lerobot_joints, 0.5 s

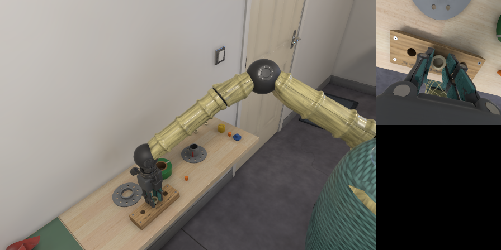R joints 119 -18 54 76 -46 -59 64, 659 367 59, 0 1 -100, 15 -99 -1, 29. Torso joints 602. Camera 24 653 919, 64 -48 -60, -62 -78 -4
{"j1.pos": 118.6, "j2.pos": -18.0, "j3.pos": 54.1, "j4.pos": 76.3, "j5.pos": -46.5, "j6.pos": -59.1, "j7.pos": 63.8, "grip.pos": 26, "t1.pos": 602.1}

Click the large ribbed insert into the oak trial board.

{"j1.pos": 117.4, "j2.pos": -18.0, "j3.pos": 54.2, "j4.pos": 76.2, "j5.pos": -47.8, "j6.pos": -58.9, "j7.pos": 64.4, "grip.pos": 1, "t1.pos": 602.2}
